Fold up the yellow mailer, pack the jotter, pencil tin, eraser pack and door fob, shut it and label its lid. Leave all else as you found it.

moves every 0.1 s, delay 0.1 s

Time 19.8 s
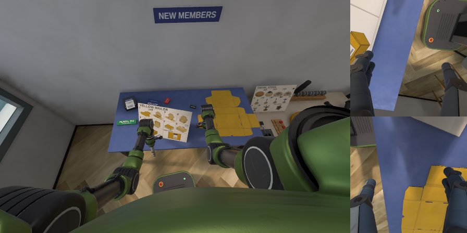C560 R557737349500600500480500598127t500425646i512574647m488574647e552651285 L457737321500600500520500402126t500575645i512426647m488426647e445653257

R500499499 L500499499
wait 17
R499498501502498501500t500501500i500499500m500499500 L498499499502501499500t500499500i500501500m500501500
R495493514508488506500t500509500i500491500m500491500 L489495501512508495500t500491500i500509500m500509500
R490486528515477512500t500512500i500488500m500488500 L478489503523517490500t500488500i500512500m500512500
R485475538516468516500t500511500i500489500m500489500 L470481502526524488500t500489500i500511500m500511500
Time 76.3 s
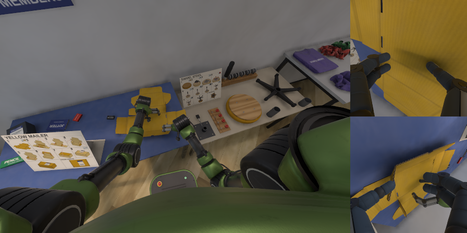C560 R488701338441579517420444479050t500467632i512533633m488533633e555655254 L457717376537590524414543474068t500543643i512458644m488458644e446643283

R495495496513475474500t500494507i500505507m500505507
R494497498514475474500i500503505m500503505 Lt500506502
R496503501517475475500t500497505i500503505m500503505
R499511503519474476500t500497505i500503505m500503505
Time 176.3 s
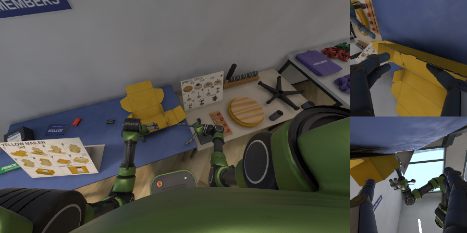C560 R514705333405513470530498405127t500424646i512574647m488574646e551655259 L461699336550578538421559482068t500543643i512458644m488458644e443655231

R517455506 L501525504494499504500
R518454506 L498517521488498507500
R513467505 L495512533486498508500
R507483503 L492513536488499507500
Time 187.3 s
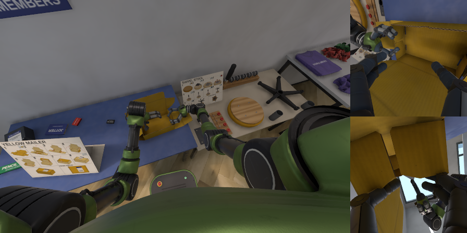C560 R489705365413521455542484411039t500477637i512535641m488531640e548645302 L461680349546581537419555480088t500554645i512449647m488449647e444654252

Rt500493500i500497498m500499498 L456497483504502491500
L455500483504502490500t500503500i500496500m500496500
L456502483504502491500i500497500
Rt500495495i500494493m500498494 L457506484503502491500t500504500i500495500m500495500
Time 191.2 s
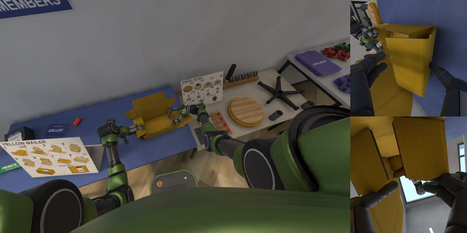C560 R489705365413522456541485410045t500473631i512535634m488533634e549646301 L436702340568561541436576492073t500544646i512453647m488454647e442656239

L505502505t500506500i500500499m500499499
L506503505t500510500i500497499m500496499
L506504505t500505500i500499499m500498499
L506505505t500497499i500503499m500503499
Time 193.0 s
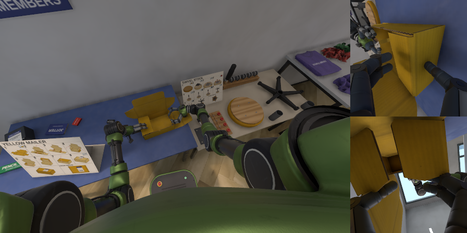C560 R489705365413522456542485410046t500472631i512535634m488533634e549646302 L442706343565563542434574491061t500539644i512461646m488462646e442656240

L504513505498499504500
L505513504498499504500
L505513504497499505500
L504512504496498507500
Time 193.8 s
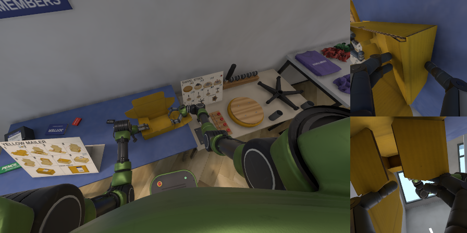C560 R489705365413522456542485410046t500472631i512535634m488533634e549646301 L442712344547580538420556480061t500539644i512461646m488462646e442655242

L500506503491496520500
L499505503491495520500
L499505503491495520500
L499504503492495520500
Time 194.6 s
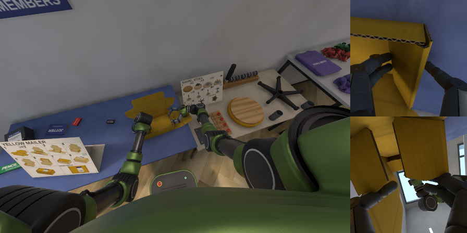C560 R489705365413522456542485410046t500472631i512535634m488533634e549646301 L441716345498597522407507464059t500538644i512461645m488462646e445654255

L496514500503500500500
L495510499508502497500
L495506499511502496500t500499499i500501500m500501499
L496505499512502497500t500498499i500502500m500502499
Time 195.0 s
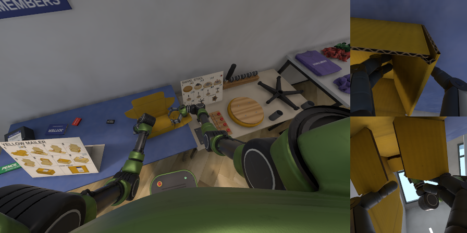C560 R489705365413522456541485410046t500472631i512535634m488533634e548646301 L440719344498596527407508464059t500538644i512461645m488462645e444655250

L497504500511502498500t500497499i500503499m500502499
L498502501510502500500t500497499i500504499m500502499
L498501501510501501500t500497499i500504499m500503499
L498500501510501500500t500497499i500504499m500503499
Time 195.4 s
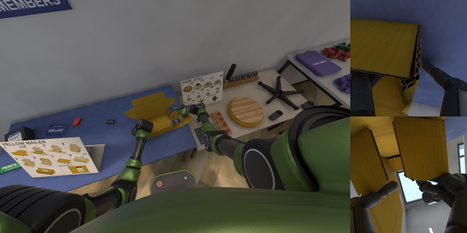C560 R489705365413522456542485410046t500472631i512535634m488533634e549646301 L439720344500592538406514468055t500535643i512462645m488464644e444655244

L498499501509503496500t500496498i500505498m500503499
L498498501507505492500t500496498i500505498m500503499
L498498501507506490500t500496498i500505498m500503499
L498499501506506489500t500497498i500505498m500503498
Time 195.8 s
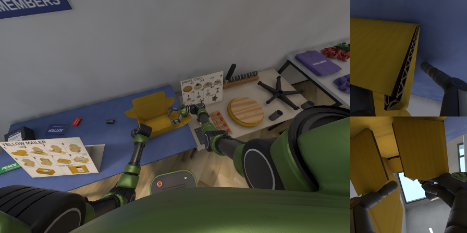C560 R489705365413522456542485410046t500472631i512535634m488533634e548646301 L439719344507587549406522474047t500530641i512466643m488467643e442656236

L498500501506507488500t500497498i500505498m500503498
L498501501505507488500t500497498i500505498m500503498
L498501501505507488500t500497498i500504498m500502498
L499501501504506490500t500497497i500505497m500502498
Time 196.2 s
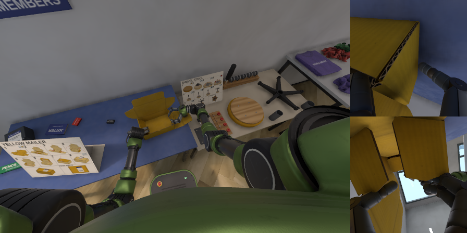C560 R489705365413522456542485410046t500472631i512535634m488533634e549646301 L439719344521582554408536482040t500527638i512469641m488471641e443655233

L499501501501501498500t500497497m500502498
L499502501497496507500t500497497i500505497m500503498
L500503502494492513500t500497497i500505497m500503497
L500503502493492515500t500488486i500515486m500513487
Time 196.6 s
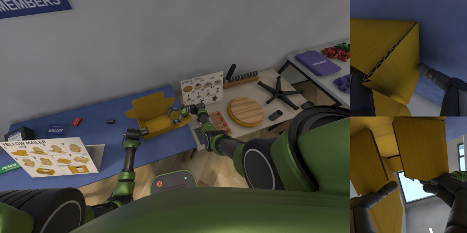C560 R489705365413522456542485410046t500472631i512535634m488533634e549646301 L439719344526579555409540485033t500523635i512472639m488474638e443655232

L499503502495494511500
Lt500485489i500519489m500516490
Lt500490497i500512497m500511497
hold
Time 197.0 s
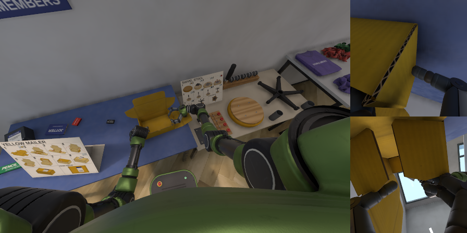C560 R489705365413522456542485410046t500472631i512535634m488533634e548646301 L439719344510585551406526476009t500512623i512486627m488486627e442656235

Lt500493498
Lt500490495i500507497m500508497
Lt500489494i500508497m500509496
hold
R498508496496499501500 Lt500490495
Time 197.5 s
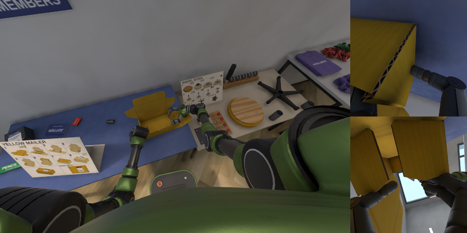C560 R489705365413522456542485410046t500472631i512535634m488533634e549646301 L439719344510585551406526476004t500510625i512489629m488489629e443656235

R500502496497499501500 Li500507497m500509496
R501496497498500501500 Lt500491496m500508497
R503490498499500501500 Lt500492496i500506497
R504481494500500501500 Lt500493497i500505498m500507497
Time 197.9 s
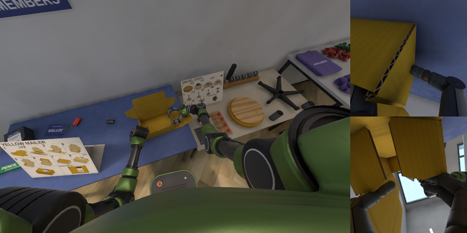C560 R490704363413522456541485410050t500466632i512534634m488533634e550647296 L439720343510585551406526476004t500510626i512489630m488489630e443655233

R506472487t500506498i500491496m500490497 Lt500494497m500507497
R503474483510494498500t500514494i500487494m500487495 Lt500495497i500504498m500506497
R498483485523486493500t500503497i500498497m500498497 Lt500495497i500503498m500505497
R492492490534479490500t500506499i500495499m500495499 L500500499t500496498i500503499
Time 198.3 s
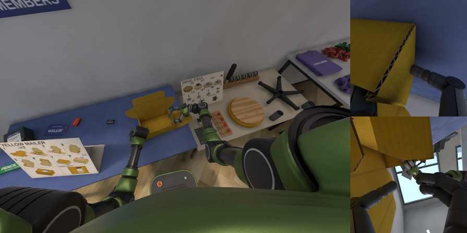C560 R491696359417530453547494412033t500475629i512525630m488524630e550651287 L439719343510585551406526476005t500510627i512488630m488489630e443655234

R489497492537475489500t500509501i500490501m500493501
R488497493538474490500t500504499i500497500m500497500 Lt500495498i500504499
R488496493538473491500t500501500i500499500m500499500
R487496493538472491500t500504500i500495500m500495500
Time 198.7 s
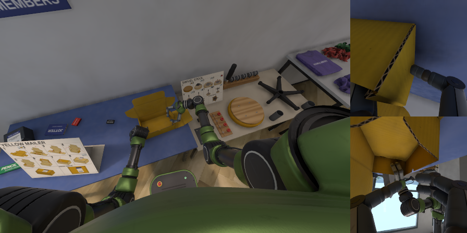C560 R488696356439563453573523435025t500479629i512521630m488521630e547651286 L439720343510585551406526476005t500510627i512488631m488488630e443655233

R487497494535473492500t500504500i500495500m500495500 Lm500505498
R491498496523481495500t500505500i500495500m500495500 Lt500496498i500503499
R496499498511491498500t500504498i500497499m500497499
Rt500510495i500493497m500493497
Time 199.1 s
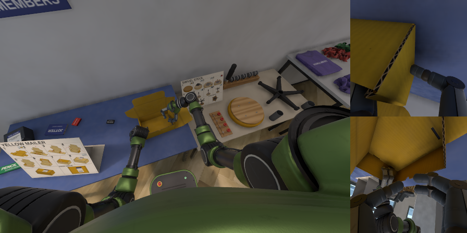C560 R485695355455581463588533465015t500484629i512516630m488516630e545651286 L439720343510585551406526476005t500510627i512488631m488488631e443655234

Rt500501500i500499500m500499500 Lt500497499
R500499499501499500500t500498502m500500501 Li500502499m500504498
R496499498510491498500
R491498497522481496500 Lt500497499
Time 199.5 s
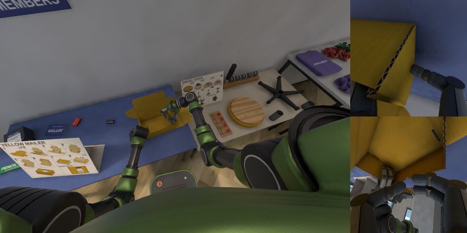C560 R484695355457583464589534470012t500485629i512514630m488514630e545651285 L439720343510585551406526476005t500510628i512488631m488488631e443655233

R487498497531473496500
R486498497535469496500
R485499497535468497500 Lt500498499i500501500m500503498
R485499497534467497500
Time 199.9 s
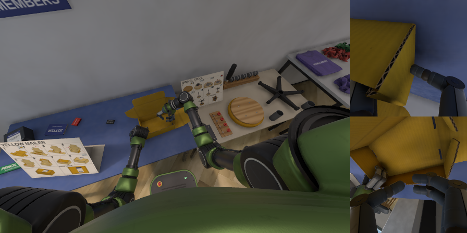C560 R480695355470595488593532517013t500485629i512514630m488514630e542652283 L439720343510585551406526476006t500510628i512488632m488488631e443655233

R485500498533466498500
R485500499533465499500
R485500500532465500500
R485501500531464501500
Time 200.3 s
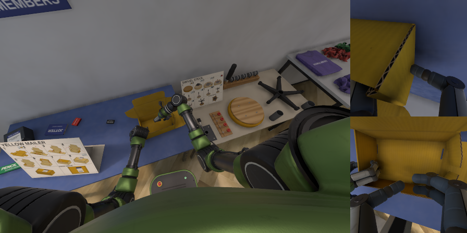C560 R475695355472595512579516559013t500485629i512514630m488514630e541652281 L439720343510585551406526476006t500510628i512487632m488488631e443655234

R485501500530463501500
R484501500529463501500
R483501500529462502500
R483501500528462502500
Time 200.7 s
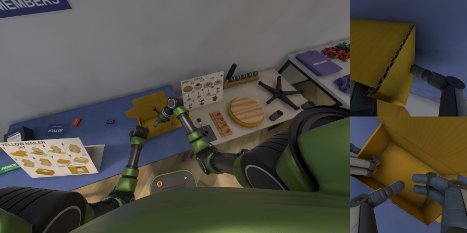C560 R468696356458585533539484591013t500485629i512514630m488514630e540653278 L439720343510585551406526476006t500510628i512487632m488488631e443655234

R483501500527461503500
R482501501527460503500
R481501501526460502500
R480502500526460502500
